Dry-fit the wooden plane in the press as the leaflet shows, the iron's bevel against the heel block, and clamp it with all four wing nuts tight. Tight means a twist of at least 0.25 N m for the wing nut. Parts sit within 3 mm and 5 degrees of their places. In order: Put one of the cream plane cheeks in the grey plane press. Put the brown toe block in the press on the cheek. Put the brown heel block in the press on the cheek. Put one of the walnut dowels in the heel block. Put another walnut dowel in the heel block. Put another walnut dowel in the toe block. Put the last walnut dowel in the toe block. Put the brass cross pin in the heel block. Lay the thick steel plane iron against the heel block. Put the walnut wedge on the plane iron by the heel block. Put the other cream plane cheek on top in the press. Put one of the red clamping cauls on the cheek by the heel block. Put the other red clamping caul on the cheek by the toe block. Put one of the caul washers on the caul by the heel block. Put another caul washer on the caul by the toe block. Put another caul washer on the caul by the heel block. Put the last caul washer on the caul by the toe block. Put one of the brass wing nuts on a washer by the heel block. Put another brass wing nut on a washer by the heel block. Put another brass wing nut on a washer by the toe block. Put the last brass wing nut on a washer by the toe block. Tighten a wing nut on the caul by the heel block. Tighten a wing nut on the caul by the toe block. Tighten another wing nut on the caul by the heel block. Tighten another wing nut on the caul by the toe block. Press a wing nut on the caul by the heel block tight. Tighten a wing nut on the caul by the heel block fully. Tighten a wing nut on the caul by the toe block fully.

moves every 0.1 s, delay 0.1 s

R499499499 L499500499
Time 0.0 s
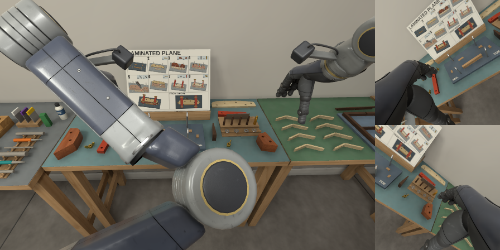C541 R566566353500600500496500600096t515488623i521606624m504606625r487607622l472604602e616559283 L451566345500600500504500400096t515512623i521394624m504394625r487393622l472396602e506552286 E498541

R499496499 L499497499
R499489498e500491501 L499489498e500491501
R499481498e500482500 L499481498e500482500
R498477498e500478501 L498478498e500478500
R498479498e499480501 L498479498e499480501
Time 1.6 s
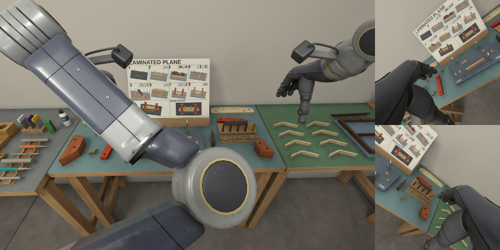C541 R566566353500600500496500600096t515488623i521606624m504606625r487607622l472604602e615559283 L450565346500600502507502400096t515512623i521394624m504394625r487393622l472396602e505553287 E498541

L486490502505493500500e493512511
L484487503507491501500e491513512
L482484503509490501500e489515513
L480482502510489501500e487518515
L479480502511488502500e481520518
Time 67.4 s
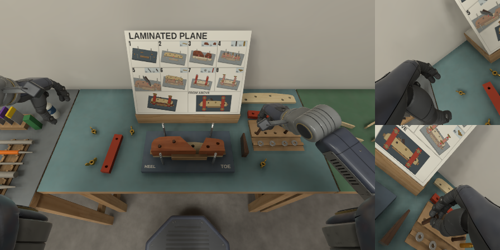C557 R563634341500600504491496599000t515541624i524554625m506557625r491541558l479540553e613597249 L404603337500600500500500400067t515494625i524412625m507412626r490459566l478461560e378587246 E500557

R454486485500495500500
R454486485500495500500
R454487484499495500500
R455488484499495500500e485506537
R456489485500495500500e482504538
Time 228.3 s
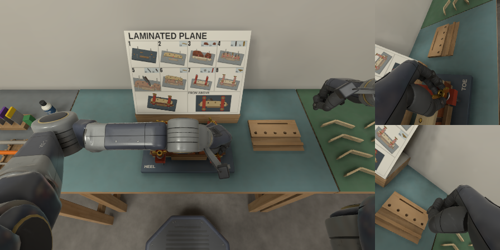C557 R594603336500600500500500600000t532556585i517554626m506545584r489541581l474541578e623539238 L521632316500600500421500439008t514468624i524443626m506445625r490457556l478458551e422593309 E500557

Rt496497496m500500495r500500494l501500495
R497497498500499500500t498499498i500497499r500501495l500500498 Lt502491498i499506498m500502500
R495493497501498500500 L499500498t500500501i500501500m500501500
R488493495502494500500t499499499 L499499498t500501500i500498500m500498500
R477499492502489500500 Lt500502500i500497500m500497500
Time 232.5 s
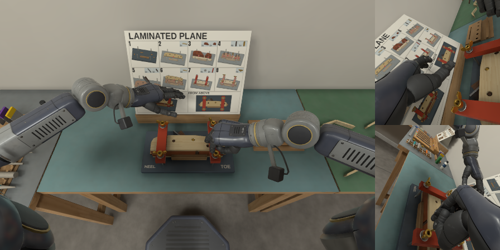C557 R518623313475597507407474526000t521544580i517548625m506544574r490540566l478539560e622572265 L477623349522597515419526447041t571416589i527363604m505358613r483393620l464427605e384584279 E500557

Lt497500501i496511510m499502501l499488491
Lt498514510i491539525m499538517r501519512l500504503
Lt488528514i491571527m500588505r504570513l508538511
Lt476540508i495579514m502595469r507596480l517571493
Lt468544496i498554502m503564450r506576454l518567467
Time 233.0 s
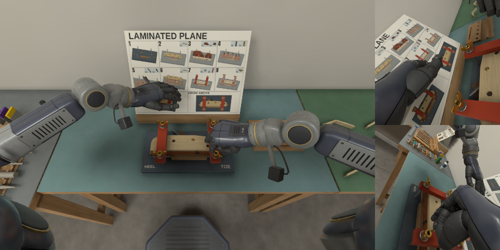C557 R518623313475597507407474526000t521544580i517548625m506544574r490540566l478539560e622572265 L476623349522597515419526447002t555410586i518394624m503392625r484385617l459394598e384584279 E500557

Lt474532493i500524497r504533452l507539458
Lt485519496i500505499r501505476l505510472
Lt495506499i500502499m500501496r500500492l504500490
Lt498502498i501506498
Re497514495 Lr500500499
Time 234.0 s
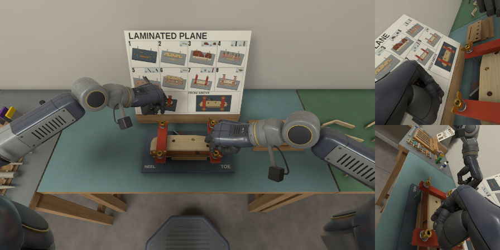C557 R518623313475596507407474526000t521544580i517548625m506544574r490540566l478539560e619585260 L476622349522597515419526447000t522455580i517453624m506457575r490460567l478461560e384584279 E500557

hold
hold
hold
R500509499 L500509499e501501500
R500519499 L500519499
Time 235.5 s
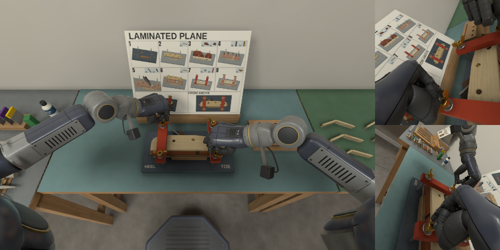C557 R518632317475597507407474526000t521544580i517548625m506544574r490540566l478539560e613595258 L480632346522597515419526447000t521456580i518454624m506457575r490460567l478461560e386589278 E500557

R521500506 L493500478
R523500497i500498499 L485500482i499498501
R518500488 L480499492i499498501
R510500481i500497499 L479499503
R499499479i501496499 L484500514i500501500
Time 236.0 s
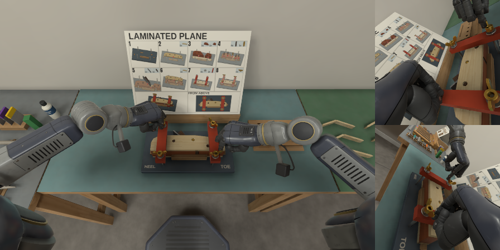C557 R527632317475596508407474526000t521544580i517551625m506544574r490540566l478539560e614594252 L474632339522597515419526447000t521456580i517449625m506457575r490460567l478461560e382588269 E500557

R489499480i501496499 L491500521
R481500486i501496499 L501500523i500503499
R477500494i500498499 L510500521
R478500504 L517500513e509498523
R482500512 L521499504e508498519
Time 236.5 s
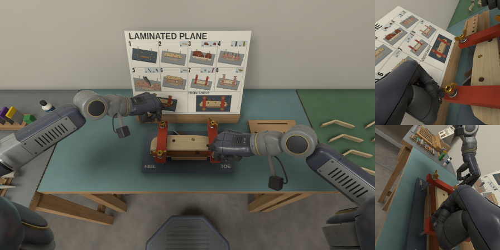C557 R520632311475597507407474526000t521544580i518543623m506544574r490540566l478539560e614595249 L474632349521597514419526447000t521456580i518456623m506457575r490460567l478461560e384587276 E500557

R492500518500500500500i499505502 L521499493
R503499520i499507503 L517499483i499497501
R513499517i499507503 L507499476i499496501
R521500511 L498499475
R524500502 L489500479
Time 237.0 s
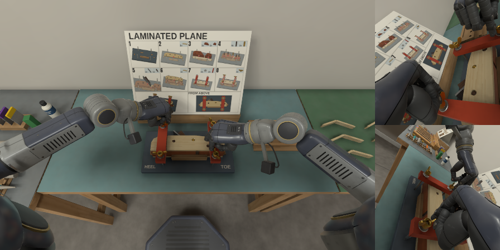C557 R520632319475597507407474526000t521544580i517550625m506544574r490540566l478539560e612597258 L480632343522597515419526447000t521456580i517451625m506457575r490460567l478461560e385588277 E500557

R523500493e506493481 L482500486i500498500
R516500485i500497499 L479500497
R507500479 L480500508
R496500478i500496499 L487500517e499493508
R486500481 L495499522i499499500e503495517
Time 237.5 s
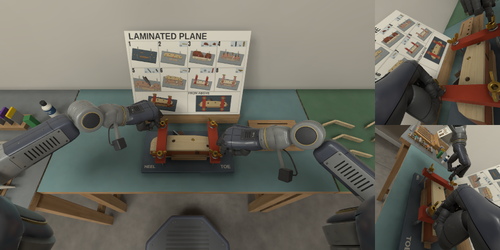C557 R528632314475597508407474526000t521544580i517551625m506544574r490540566l478539560e614595248 L471632341522597514419526447000t521456580i517452625m506457575r490460567l478461560e381586269 E500557

R478500490i500497499 L505499522i499497501e507498522
R475500499i500499499 L514500519i499497501
R479499508 L520500510i499497501
R487499515i500501500 L522499500i499495501
R497499519t500501500i499505502 L519499488i499495501
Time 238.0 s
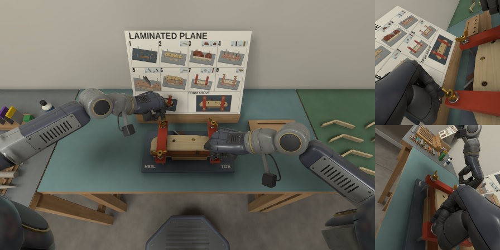C557 R517632314475597507407474526000t521543581i518543623m506544574r490540566l478539560e612598255 L478632349521597514419526447000t521456580i518454624m506457575r490460567l478461560e385585280 E500557

R507500519i499506502 L513499479i499496501
R516500515 L504499475i499497501e495501488
R523500508 L494500477
R525500499i499503501 L485500483i499500500
R522500490 L480500490i500502500
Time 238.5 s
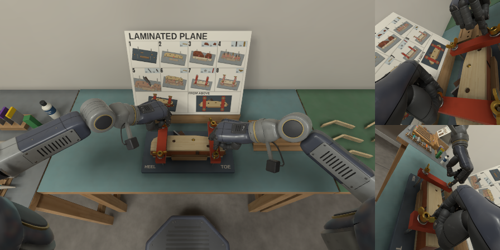C557 R523633320475597507407474526000t521544581i517549625m506544574r490540566l478539560e612597256 L479632340522596515419526447000t521456580i516446626m506457575r490460567l478461560e383586275 E500557

R513500481 L480500501
R502500477i500497499 L483500512i501506499
R491500480i500497499e502497491 L489500521
R482500485i500497499 L497500525i500504499
R477500494i500498499 L508500523i500503499
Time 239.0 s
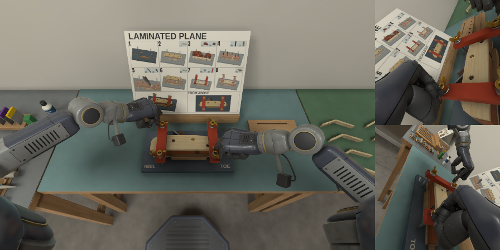C557 R525633312475597508407474526000t521544581i517549625m506544574r490540566l478539560e613596246 L471632345522597514419526447000t521456580i517453624m506457575r490460567l478461560e380583273 E500557

R476500503i500498499 L517500516e510498525
R482500511i500498500 L521499505
R490500517 L521499495
R502499519i499502501 L517499485i499497501
R511499518i499503501 L510499477i499497501
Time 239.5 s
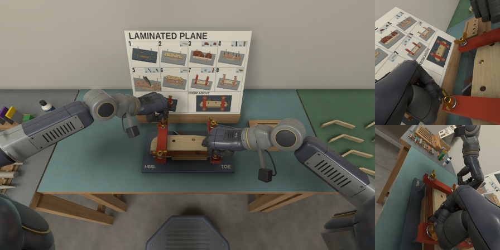C557 R517633316475597507407474525000t521544580i518544623m506544574r490540566l478539560e611599256 L479632348521597514419526447000t521456580i518455624m506457575r490460567l478461560e385583281 E500557

R519500512i499503501 L500499475i499497501
R524500504i499503501 L491500478
R524500494i499502501 L483500485
R519500486 L479500494i500503499e490487487
R508500480 L481500506
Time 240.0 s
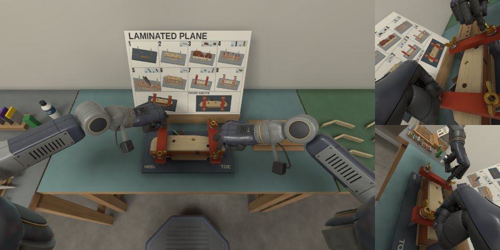C557 R526633318475596507407474526000t521544581i517551625m506544574r490540566l478539560e612597252 L475633338522596515419526447000t521456580i516448626m506457575r490460567l478461560e381584273 E500557

R498500478i500498499 L485500516
R487500481i500498499 L493499522i500503499
R479500487 L502499524i500503499
R476500497 L512500519
R478500507i499502501e496506525 L519500512e510499523
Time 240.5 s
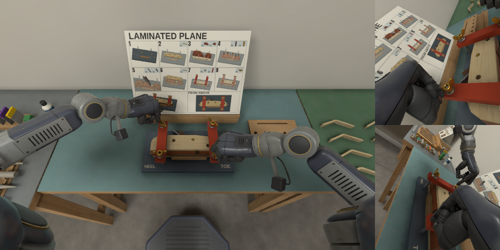C557 R522633310475597507407474526000t521543580i518544623m506544574r490540566l478539560e612598246 L472633348522597514419526447000t521456580i518456623m506457575r490460567l478461560e381581276 E500557

R486499515 L522499501e508498518
R495499519 L520499491i499496502e505500509
R506500518i499506502 L513499481i499495502e500502498
R514500515i498507502 L505500477i499496501
R512499509i499506502 L501500483i499497501
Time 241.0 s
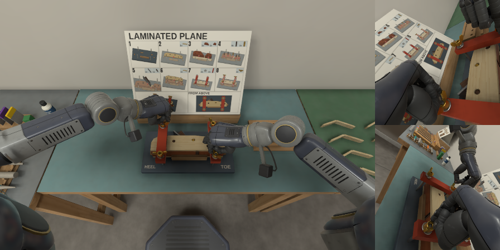C557 R518633318475597507407474526000t521544581i517548624m506544574r490540566l478539560e610600256 L480633345522597515419526447000t521456580i517452625m506457575r490460567l478461560e384581282 E500557

L501499492
R502500500i500498499 Li499500500
Ri500498499 Li500502499
Ri499500500 Li500503499
Ri500499500
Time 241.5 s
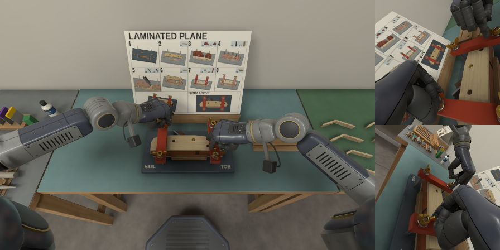C557 R520633320475597507407474526000t521544581i516553626m506544574r490540566l478539560e611599257 L481633342522597515419526447000t521456580i517448626m506457575r490460567l478461560e383582280 E500557

Ri500497499 L500500498
Ri500498499
Ri500497499 Li500504499
Ri500496499
Ri501495499 Li501505498
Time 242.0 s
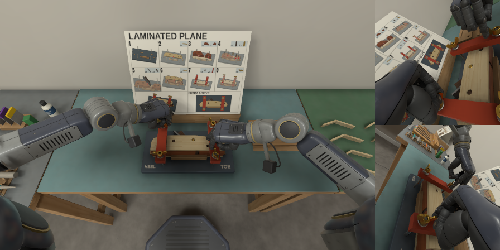C557 R521633320475597507407474526000t521544581i516553626m506544574r490540566l478539560e611599256 L481633342522597515419526447000t521456580i517448626m506457575r490460567l478461560e383582280 E500557

Li501507498
R499493500i501494498 L502493498
R498483501i501493497 L504482499i501506498
R498480509500499500500i501493497 L502479491500498500500i501506498
R498485521500496500500i501496498 L496484476500493500500i500503499
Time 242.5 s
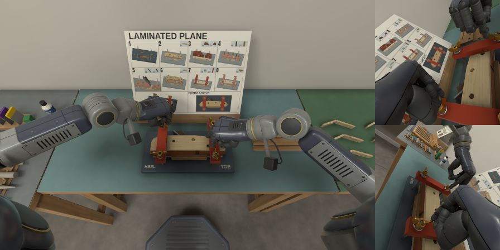C557 R520629321475597507407474525000t521544581i518546624m506544574r490540566l478539560e611598258 L481628342521597515420526447000t521456580i518455624m506457575r490460567l478461560e383581280 E500557

R497492529500494500500i500499500 L491491465500489500500i500498501
R497497533500493500500i500501501 L488497459500486500500i499497501
R497501532500494500500e491494533 L489502461500487500500
R498505527500495500500i499503501e491495527 L492505468500489500500
R499510519501496500500e491500517 L495511478500493501500i500499500
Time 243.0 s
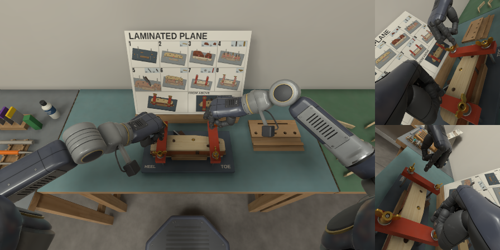C557 R519626338475597504404475515000t521544581i518545624m506544574r490540566l478539560e608595276 L476626323518596519433527431000t521456580i517453624m506457575r490460567l478461560e382591259 E500557

R500515508e493505505 L498516490
R501514501e496506498 L500514497
R501507499 L500507499
R500501499500500500500 Li500498501
hold
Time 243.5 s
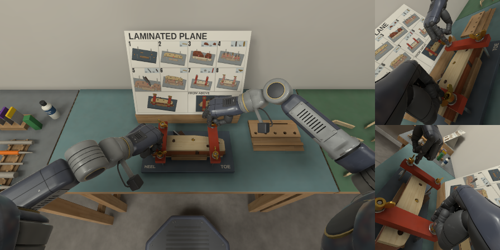C557 R518632341474597504404474512000t521544581i517548624m506544574r490540566l478539560e605596280 L475632320517597520436526428000t521456580i518454624m506457575r490460567l478461560e384596249 E500557

hold
R498499508 L509500496
R497499516 L516500491
R504500518 L513500485
R513500515 L505500479
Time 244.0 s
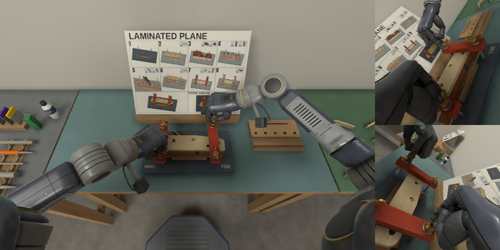C557 R518632347474597503404474512000t521544581i517548625m506544574r490540566l478539560e603596284 L480632316517597520436526428000t521456580i517451625m506457575r490460567l478461560e387601248 E500557

R521499507i500498500 L496499476
R524499497i500498500e509498490 L488499479i500503499e484476483
R520499487i500498499 L482500489e478465493
R511500480i501495499 L479500501i500505498e480465500
R498500478i501494498 L482501513e486475510
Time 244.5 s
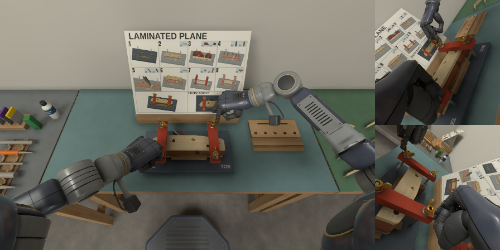C557 R527632346474597504404474512000t521544581i517551625m506544574r490540566l478539560e606595280 L474632309517597520436526428000t521456580i517450625m506457575r490460567l478461560e381592242 E500557

R487500479 L489501521i500503499e491486521
R479500486i500499500 L500500524i500501500
R475500495i500501500 L509499522500499499500
R478500507 L517499513
R485500516i500502501 L522500502
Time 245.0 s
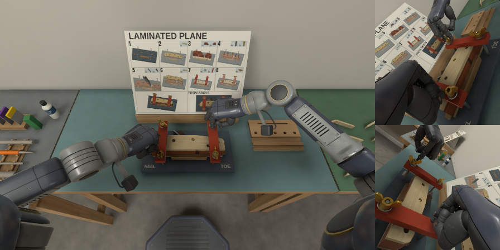C557 R519632340475597503404474512000t521544581i518542622m506544574r490540566l478539560e606597278 L473632320517597519436526427000t521456580i518459622m506457575r490460567l478461560e378587252 E500557

R497500521 L521500490i499495502
R508499521 L516500480i499495502
R519499515i499505501e502494504 L506499475i499495502
R525499507i499503501 L497499474
R525500496i499502500 L487499480
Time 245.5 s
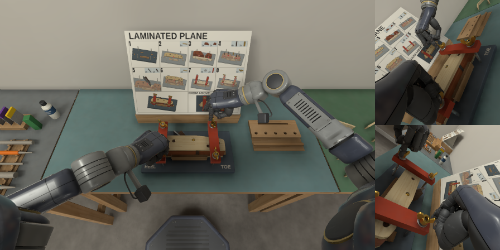C557 R521632349474597503404474512000t521544580i517548625m506544574r490540566l478539560e603595284 L480632312517596520437526427000t521456580i517449625m506457575r490460567l478461560e384596251 E500557

R520500486i499502500 L480500489i500502499
R509500479i500499499 L479500501i500503499
R498500477i500501500 L482500512i500503499
R487500481e502502492 L490500521
R479500487i499503501e499500501 L499500525
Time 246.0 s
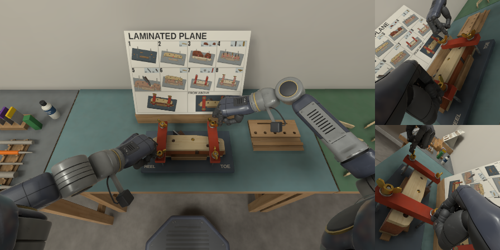C557 R526632342474597504404474513000t521544580i517546624m506544574r490540566l478539560e606597276 L471632313518597519436526427000t521456580i517454624m506457575r490460567l478461560e377584245 E500557

R476500497e495500511 L510500521
R477500507e492499518 L518500513i499498501
R486499516 L522500501
R497499521i499505502 L521500490i499497501
R509499520 L515499480i499495502
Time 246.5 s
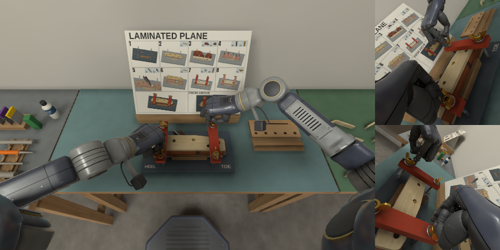C557 R517632344475597503404475512000t521544580i517546624m506544574r490540566l478539560e604597282 L478632319517597519436526427000t521456580i518455624m506457575r490460567l478461560e381590257 E500557

R519499515i499504501 L507499474
R524499505 L496499475
R524500495i499501500 L486499480
R518500486i500499500e509500484 L480499490i500502499
R509500480i500496499e509501482 L478500502i500503499
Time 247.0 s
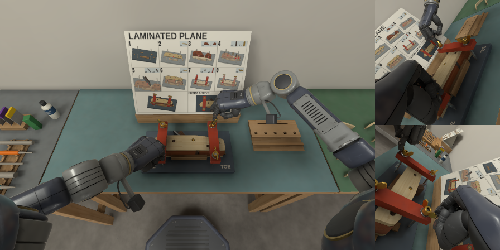C557 R526632348474597504404474512000t521544581i516556627m506544574r490540566l478539560e604596281 L476632309518596520437526427000t521456580i517449626m506457575r490460567l478461560e380591246 E500557

R497500477i501494498e505503486 L483501514i500503499
R485500478i501494498 L491501521
R478500486i501495499 L501500523
R474500496i500496499 L510499521
R477500507 L518499512i499498501
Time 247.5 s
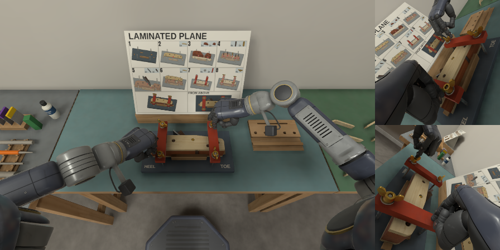C557 R520633340475597504404474512000t521544581i518545623m506544574r490540566l478539560e605598278 L473633319517597519436526427000t521456580i518456623m506457575r490460567l478461560e377584255 E500557

R485500516i500499499 L522500501i499497501
R497500520i499502501 L521500489i499496501
R509499520i499504501e497494512 L516499479i499495502
R519499515e503494504 L505499474
R525499506i499503500e506497495 L495499474i499497501
